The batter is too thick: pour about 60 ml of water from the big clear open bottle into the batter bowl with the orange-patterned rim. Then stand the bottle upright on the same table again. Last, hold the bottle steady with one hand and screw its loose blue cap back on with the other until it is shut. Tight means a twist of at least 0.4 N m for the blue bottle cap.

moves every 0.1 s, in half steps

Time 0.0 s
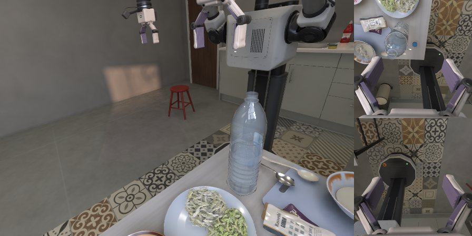C528 R466511463500600500438500579096e525429510 L520511348500600500438500579096e583450397

R502498501 L504498502
L514502508500500504500
L529508519500498511500
L551514534499496522500
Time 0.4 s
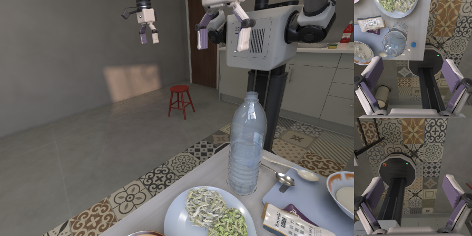C528 R466511463500600500438500579096e525429510 L524513350495600500438497578096e586446398

R505498504 L569518546500496530500
L579520553498496534500
L581522554497498536500
L572526545494498537500
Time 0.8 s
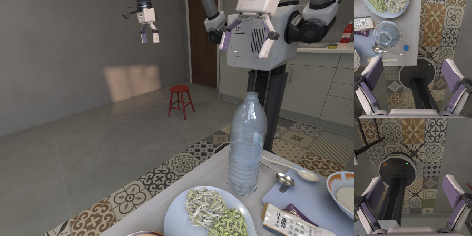C528 R467511464500600500438500579096e525429510 L539518360470595498439482577096e608430404

L560526538488498536500
L548526530481496533500
L538524523474494528500
L529522518474492519500
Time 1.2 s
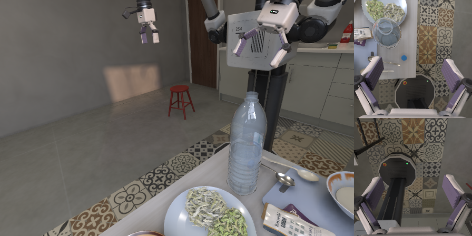C528 R467511463500600500438500579096e525429510 L548523365451586486441479578096e626425404

L519518515480494511500
L511514514484494506500
L515516507483492503500
L519522506482490501500
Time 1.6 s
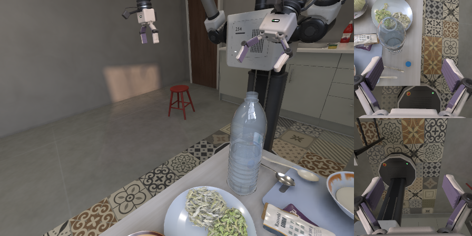C528 R466511463500600500438500579096e525429509 L552527367447579471437486577096e626423407

L526542510479484497500
L528564515476478494500
L525580513475474491500
L516584509475472491500
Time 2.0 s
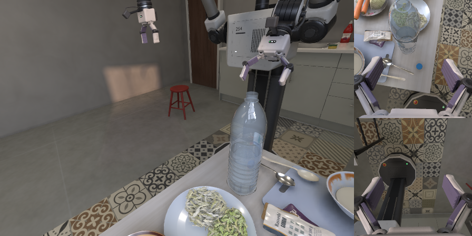C528 R467511463500600500438500579096e525429509 L557541369456575450426501567096e608426413

L508580501471474500500
L504578500469478510500
L503576497469484519500
L500578496470490524500
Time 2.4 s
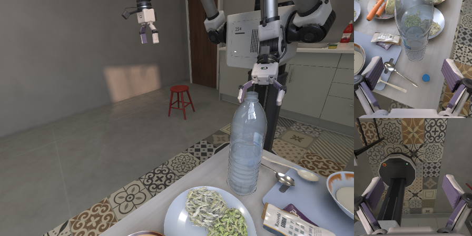C528 R466511464500600500438500579096e525429509 L557557368459559431417507555096e576444419

L500578496473496525500
L499576497475498526500
L500564496479498523500
L501548498484498517500
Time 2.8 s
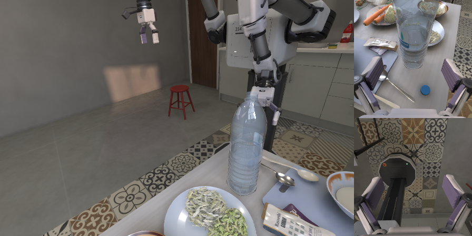C528 R466511463500600500438500579096e525429510 L556572367452540422415501553096e560472410

L503524499
L504506502497500503500
hold
L502500501
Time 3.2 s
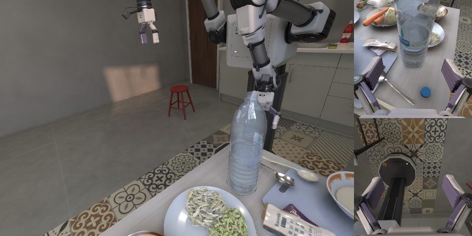C528 R466511464500600500438500579096e525429510 L557574367451537421415500553096e558479407

hold
L495504491499500502500
L487508479494500504500
L478514462491500505500
